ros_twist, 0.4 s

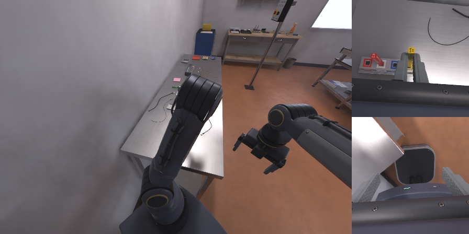R 376 27 1126, 0 0 -100, 0 -100 0, 110. L 351 444 1035, -41 60 -69, 83 56 -1, 9. Base. Camera 27 62 1557, 47 53 -71, 75 -66 0

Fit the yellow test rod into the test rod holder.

right_twist: {linear: {x: 0.000, y: 0.001, z: 0.000}, angular: {x: 0.00, y: 0.00, z: 0.00}}
right_gripper: {position: 0.110}
left_twist: {linear: {x: 0.000, y: 0.002, z: -0.011}, angular: {x: 0.00, y: 0.00, z: 0.00}}
left_gripper: {position: 0.000}
cmd_vel: {linear: {x: 0.000, y: 0.000}, angular: {z: 0.000}}
